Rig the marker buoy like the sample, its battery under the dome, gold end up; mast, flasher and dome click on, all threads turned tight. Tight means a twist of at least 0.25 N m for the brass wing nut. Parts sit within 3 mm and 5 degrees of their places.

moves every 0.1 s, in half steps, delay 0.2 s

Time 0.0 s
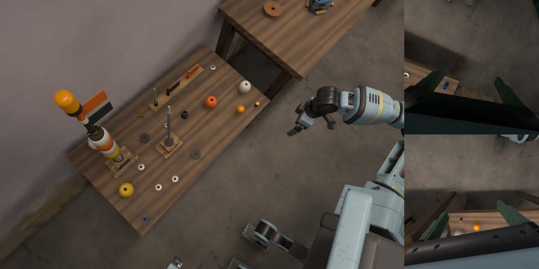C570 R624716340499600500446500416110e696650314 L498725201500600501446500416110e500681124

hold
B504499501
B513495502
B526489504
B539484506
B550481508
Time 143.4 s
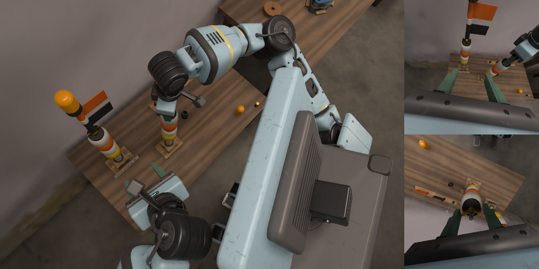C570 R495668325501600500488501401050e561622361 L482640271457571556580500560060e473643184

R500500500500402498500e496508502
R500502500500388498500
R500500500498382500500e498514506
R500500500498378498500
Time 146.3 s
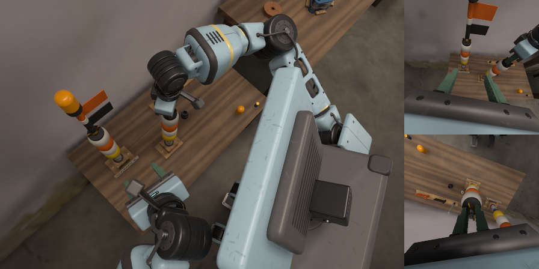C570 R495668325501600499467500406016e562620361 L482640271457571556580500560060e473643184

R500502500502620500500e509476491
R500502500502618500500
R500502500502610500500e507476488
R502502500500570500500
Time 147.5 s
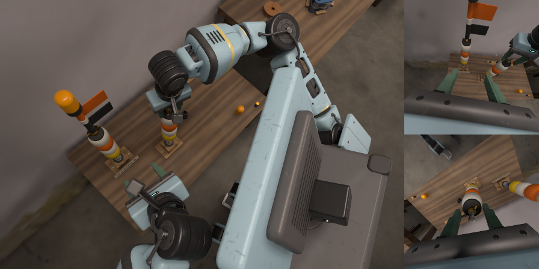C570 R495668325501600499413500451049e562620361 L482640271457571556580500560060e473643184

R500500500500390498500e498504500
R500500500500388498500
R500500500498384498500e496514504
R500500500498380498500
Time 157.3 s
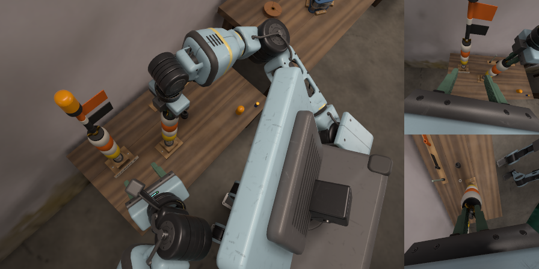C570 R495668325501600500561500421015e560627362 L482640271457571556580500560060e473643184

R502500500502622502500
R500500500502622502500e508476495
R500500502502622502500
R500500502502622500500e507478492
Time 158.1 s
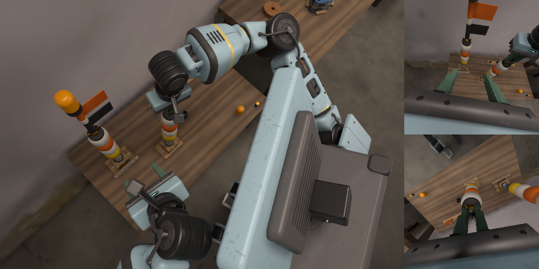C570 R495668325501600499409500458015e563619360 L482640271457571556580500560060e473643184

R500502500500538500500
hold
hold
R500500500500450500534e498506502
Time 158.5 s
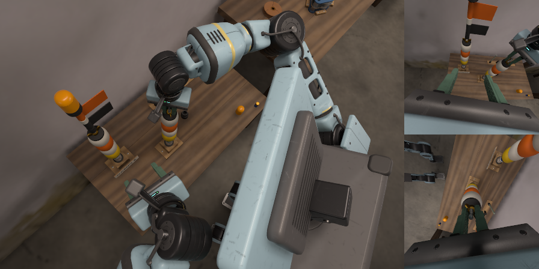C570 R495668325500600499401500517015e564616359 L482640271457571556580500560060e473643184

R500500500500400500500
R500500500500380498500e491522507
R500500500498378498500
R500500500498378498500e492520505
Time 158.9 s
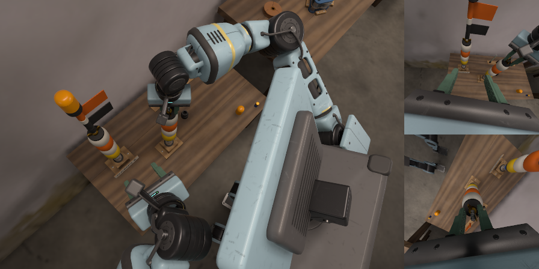C570 R495668325500600499401500483034e563617360 L482640271457571556580500560060e473643184

R500500500498378498500
R500498500500378500500e494516504
R500502500500378500500
R500500500500378498500e494518504
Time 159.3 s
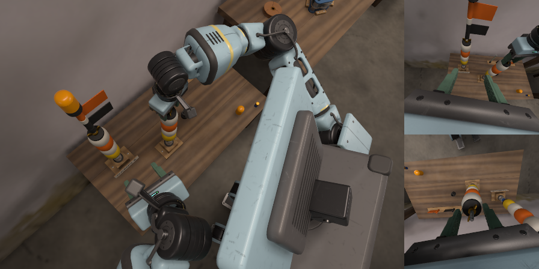C570 R495668325501600499452500412049e561622361 L482640271457571556580500560060e473643184

R500500500500378498500
R498500500498378498500e498514504
R500502502498380498500
R500498500500378500500
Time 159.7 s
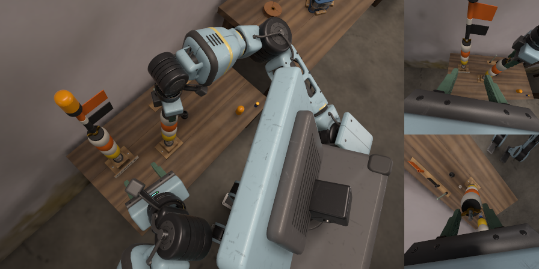C570 R495668325501600501528500404049e560626362 L482639271457571556580500560060e473643184

R500500500500386500460e496510502
R500500500500428498460
R500500500500474500465
hold
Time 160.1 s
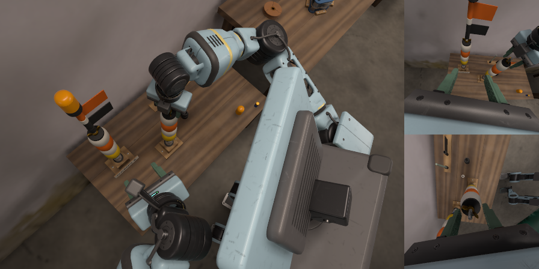C570 R495668325500600501596500471043e559629363 L482640271457571556580500560060e473643184

hold
hold
R500500500500508500500
R500500500500550500500
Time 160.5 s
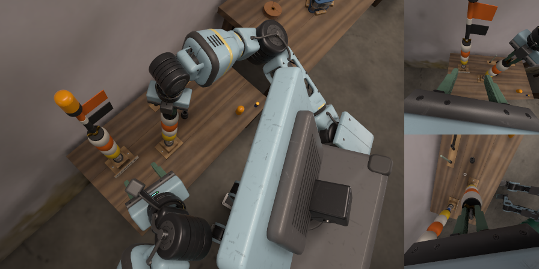C570 R495668325500600501598500482016e559629363 L482640271457571556580500560060e473643184

R500500500500596500500
R500500500502618500500e504480494
R500500500502620500500
R500500500502622502500
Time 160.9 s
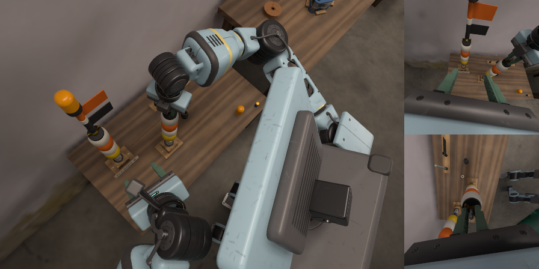C570 R495668325500600501586500449016e559629363 L482640271457571556580500560060e473643184

R500502500502622502500e506482496
R500502502502622502500
R500502500502622502500
R500502500502622500500e506480494
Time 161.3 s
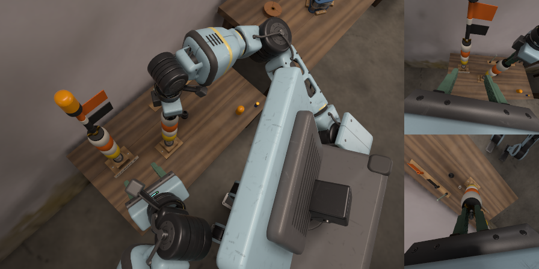C570 R495668325501600500525500403016e560625362 L482640271457571556580500560060e473643184

R500502500500622500500
R502502500502622500500e509476493
R502502500502622500500
R500502500502622500500
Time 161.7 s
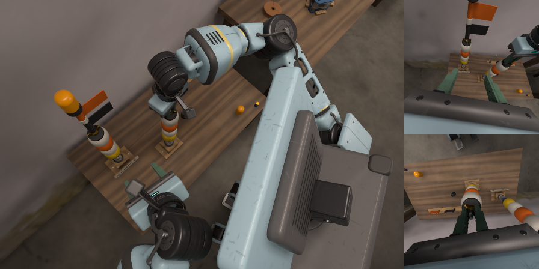C570 R495668325501600499432500427016e562621361 L482639271457571556580500560060e473643184

R500502500500614500500e505478490
R500502500500572500500
R500502500500518500534
R500502500500454500500
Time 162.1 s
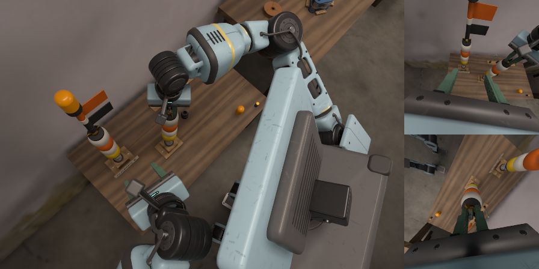C570 R495668325500600499400500506016e563616359 L482640271457571556580500560060e473643184

R500500500500406500500e493518508
R500500502500384500500
R500498500500378498500e494520506
R500500500500378498500
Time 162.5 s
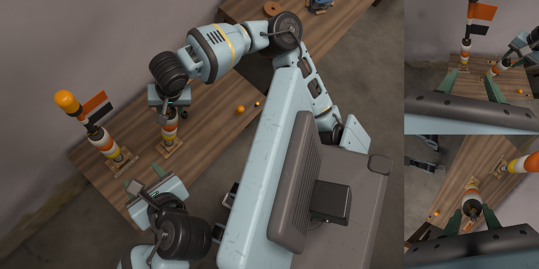C570 R495669325500600499401500483050e563618360 L482640271457571556580500560060e473643184

R498500500500378498500e492520503
R500500500498378498500
R500500500498378498500e494516504
R500500500498378500500
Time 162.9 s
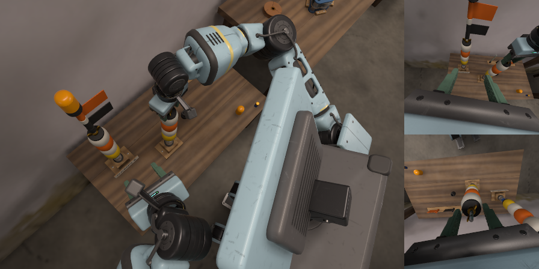C570 R495669325501600500442500418050e561622361 L482640271457571556580500560060e473643184

R500500500500378500500e496514504
R500500500500378498500
R500500500500378498500e494514502
R498500500500380498500
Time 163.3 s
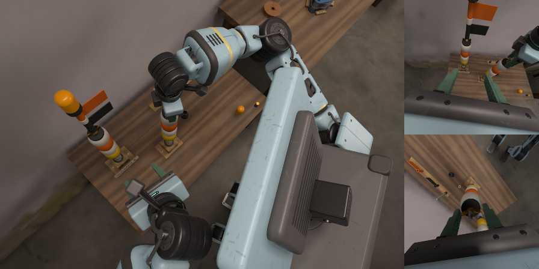C570 R495669325501600500539500408050e560626362 L482640271457571556580500560060e473643184

R500500502500388500460
R500500500500428500460
R500500500500472500468
hold
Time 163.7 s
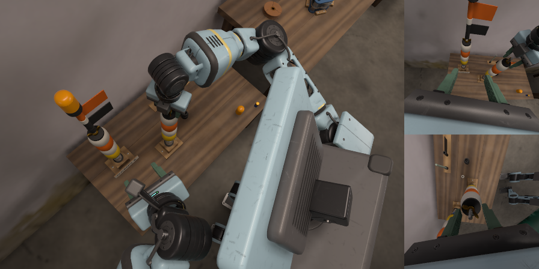C570 R495669325500600501592500461047e559630363 L482640271457571556580500560060e473643184

hold
hold
R500500500500508500500e502492498
R500500500500550500500e506486498
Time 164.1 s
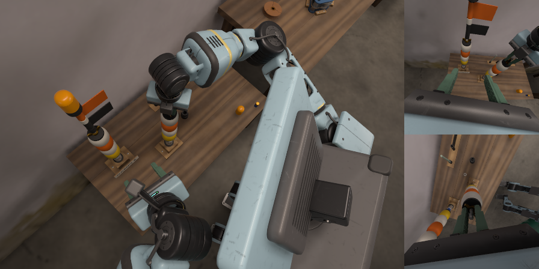C570 R495669325500600501598500482016e559631363 L482640271457571556580500560060e473643184

R500500500500596500500
R500500500500618500500
R500500500500622502500e504482496
R502500500502622502500
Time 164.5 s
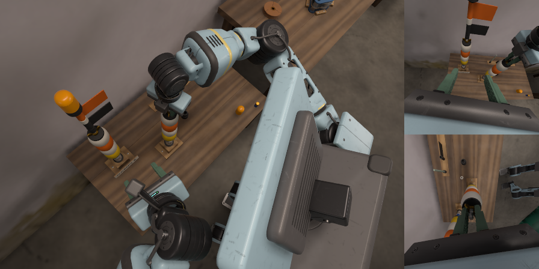C570 R495669325501600501580500440016e559629363 L482639271457571556580500560060e473643184

R502500500502622502500e506480496
R500500502502622500500
R500500502500622500500e506480494
R500502500502622500500
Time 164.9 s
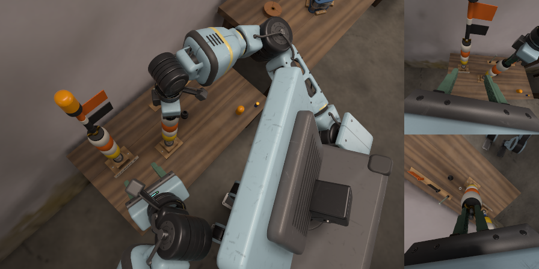C570 R495669325501600500514500401016e560625362 L482640271457571556580500560060e473643184

R500502500502622500500
R500502500502622500500e506480494
R500502500502622500500
R500502500502622500500e509474491
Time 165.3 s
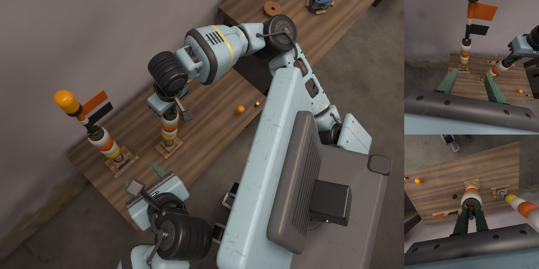C570 R495669325501600499424500435016e562622361 L482639271457571556580500560060e473643184

R500502500502612500500
R500502500502572500500
hold
R500502500500504500500
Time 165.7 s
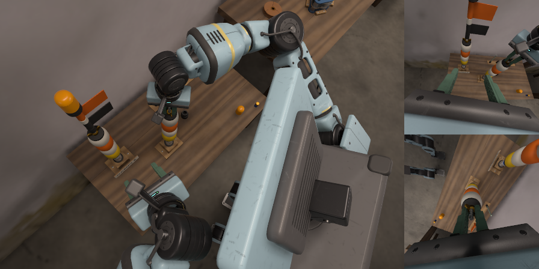C570 R495669325500600499400500506016e563617359 L482640271457571556580500560060e473643184

hold
R500502500500492500534
R500502500500450500500
R500500500498404500500e495516508
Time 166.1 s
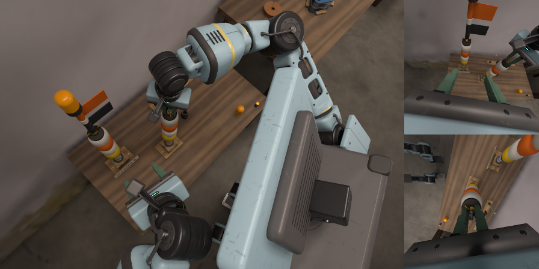C570 R495669325500600499402501518017e563616359 L482640271457571556580500560060e473643184

R500498500498382500500
R500498502500378500500e494518506
R500500500500378498500
R500500500500378498500e492518503
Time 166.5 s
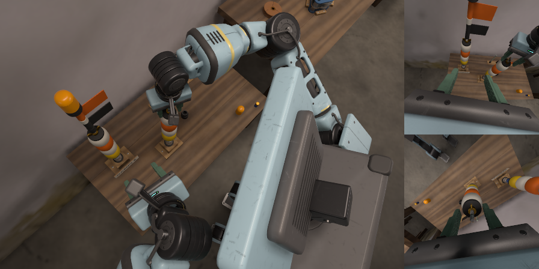C570 R495669325500600499413500451050e562619361 L482640271457571556580500560060e473643184

R500500500498378498500
R500500500498378498500
R500500500500378498500e496516504
R500500500500378500500
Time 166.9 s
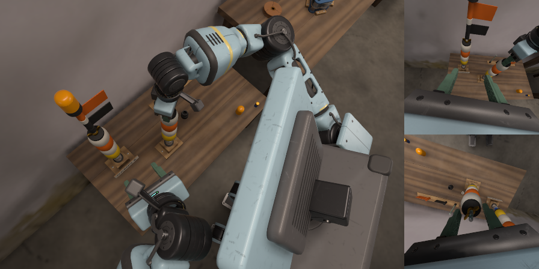C570 R495669325501600500484500401050e561624362 L482639271457571556580500560060e473643184

R500500500500380500500e498512504
R500502502500380498500
R500500500500378498500
R498500500498386498460e496514502
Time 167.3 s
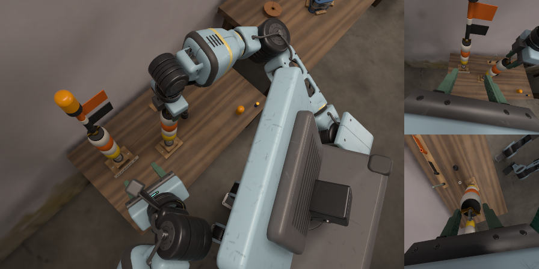C570 R495669325500600501567501426050e560627363 L482640271457571556580500560060e473643184

R498500500498428500460
R500500500500474500464
hold
hold
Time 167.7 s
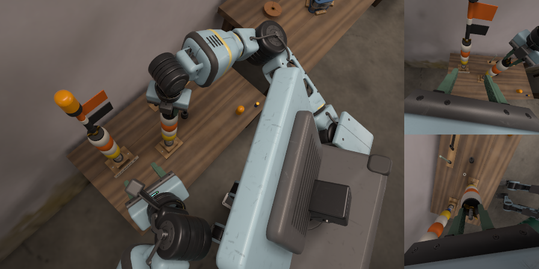C570 R495669325500600501598500482022e559630363 L482640271457571556580500560060e473643184

R500500500500500500500
R500500500500508500500
R500500500500550500500
R500500500500594502500e504486498
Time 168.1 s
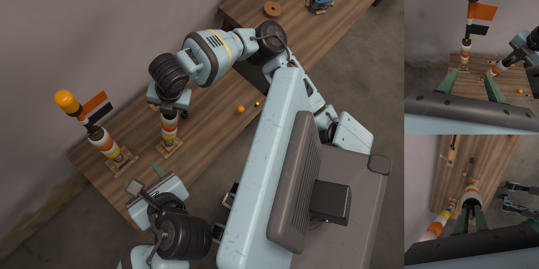C570 R495669325500600501598500482016e559630363 L482640271457571556580500560060e473643184

R500500500502616502500
R502500500502622500500e504484496
R500500500502624500500
R500500500502622502500e506482496
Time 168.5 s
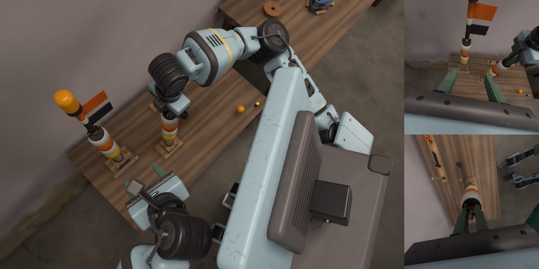C570 R495669325501600501565500424016e560628363 L482640271457571556580500560060e473643184

R500500502502622502500
R502500502502622502500e508478497
R500500500502622500500
R500500500502622500500e507478492
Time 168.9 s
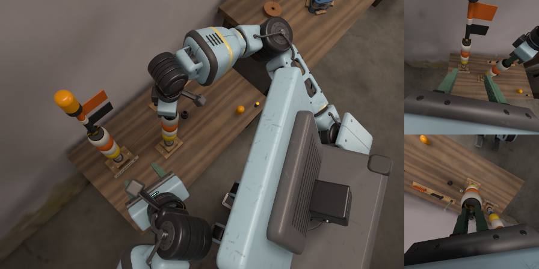C570 R495669325501600500481500402016e561625362 L482640271457571556580500560060e473643184

R500500500502622500500
R502502500502622500500e509476493
R500502500502622502500
R500502500500614502500
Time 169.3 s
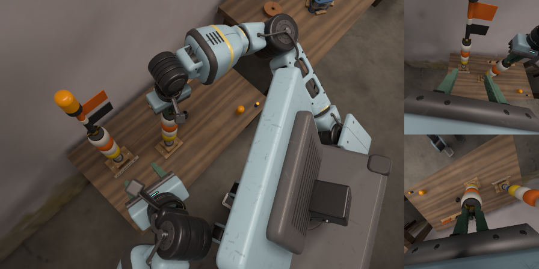C570 R495669325501600499411500454016e562621361 L482640271457571556580500560060e473643184

R500502500500572500500
R500502500500518500534e502492496
R500500500500454500500
R500500500500406500500
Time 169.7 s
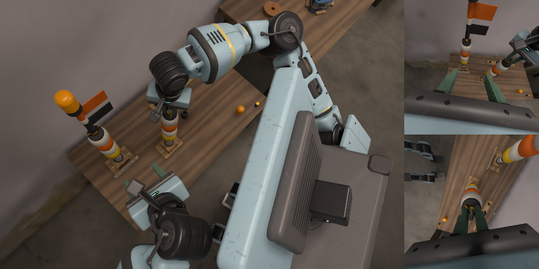C570 R495669325500600499401500517017e563617360 L482640271457571556580500560060e473643184

R500500500500382498500e491522507
R500500500500378498500
R500498500498378498500e494516504
R500500500498378498500
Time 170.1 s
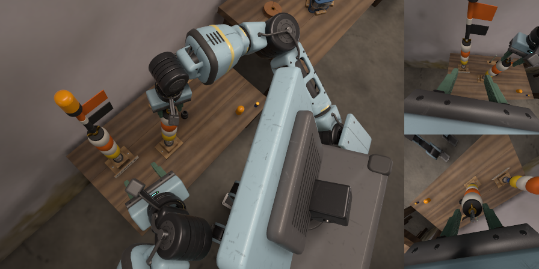C570 R495669325501600500413500451050e562620361 L482639271457571556580500560060e473643184

R500500500498378498500
R500500500500380498500e494518504
R498500500500378500500
R498500500500378500500e496514504
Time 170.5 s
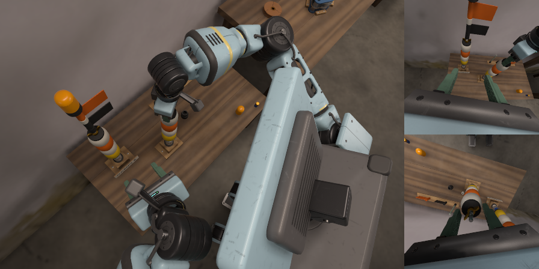C570 R495669325501600500484500401050e561624362 L482640271457571556580500560060e473643184

R500500502498378498500
R500500500500378498500e498514504
R500502500500378498500
R500500500500386500460
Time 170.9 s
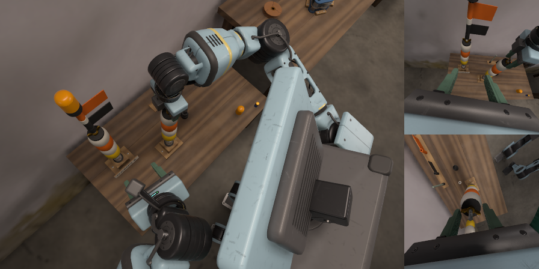C570 R495669325501600501567500426050e560628363 L482639271457571556580500560060e473643184

R500500500498428500460e500504502
R500500500500474500460
R500498500500496500472
hold
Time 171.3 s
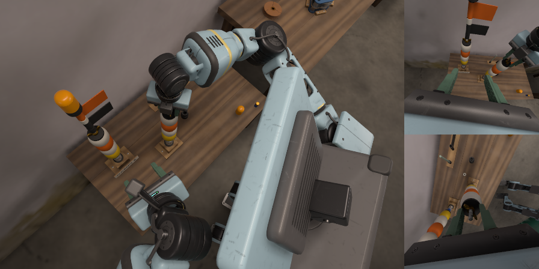C570 R495669325500600501598500482028e559630363 L482640271457571556580500560060e473643184

hold
R500500500500510500500
R500500500500550500500
R500502500500594500500
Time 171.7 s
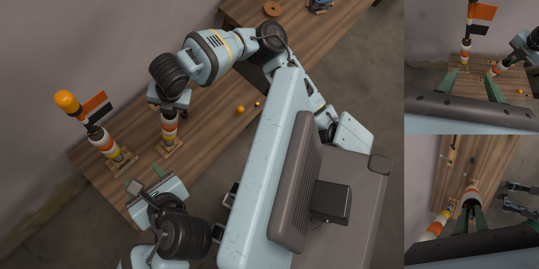C570 R495669325500600501598500482015e559630363 L482640271457571556580500560060e473643184

R500502500502618500500e502482494
R500502500502622500500
R500502500502622502500
R500502500502622502500e506482496
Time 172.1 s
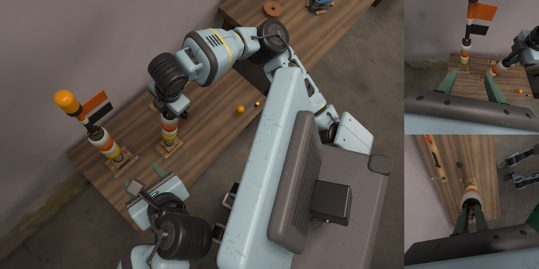C570 R495669325501600501565500424015e559628363 L482639271457571556580500560060e473643184

R502502502502622502500
R502502500502622502500
R500502500502622500500e506480494
R500502500500622500500
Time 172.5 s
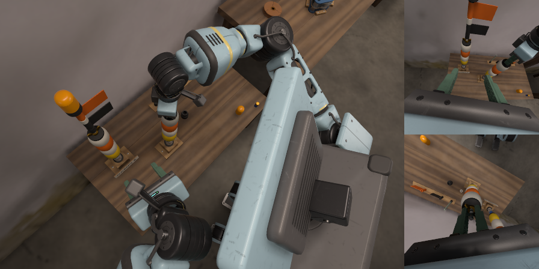C570 R495669325501600500481500402015e561625362 L482640271457571556580500560060e473643184

R500502500502622500500e507478492
R500502500502622500500
R500502502502622500500e507478492
R500502500500614500500
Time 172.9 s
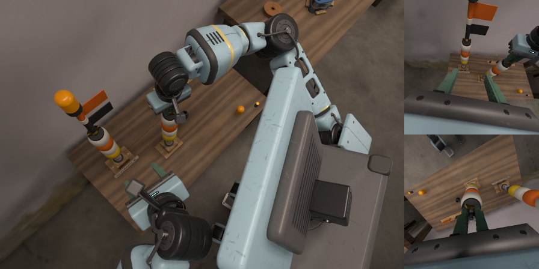C570 R495669325501600499411500454015e562621361 L482640271457571556580500560060e473643184

R500500500500494500500
R500500500500450500500
hold
hold
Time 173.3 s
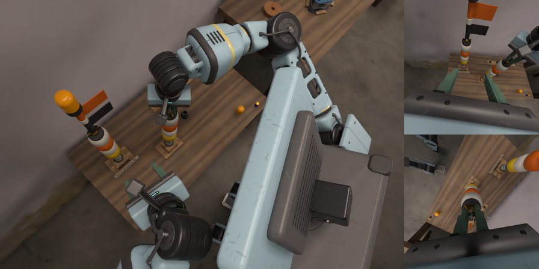C570 R495669325500600499401500486016e563618360 L482640271457571556580500560060e473643184

hold
R500500498500510500500e502492496
R500500500500522500500
R500500500500526500500
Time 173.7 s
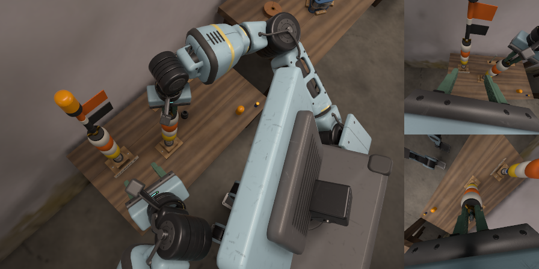C570 R495669325500600499401500484015e563619361 L482640271457571556580500560060e473643184

R500500500500528500500
R500500500500530500500
R500500500500530500500
R500500500500524500500
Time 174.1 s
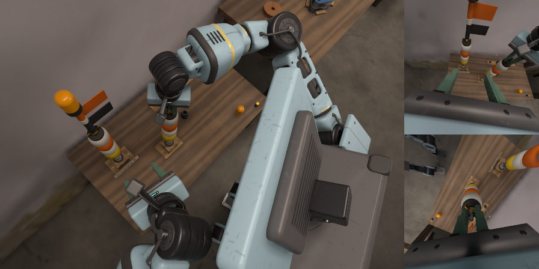C570 R495669325500600499400500503016e563618360 L482640271457571556580500560060e473643184

R502500500500516498500
R502500500500512498500
R502500500500512498500
R502500500500514498500
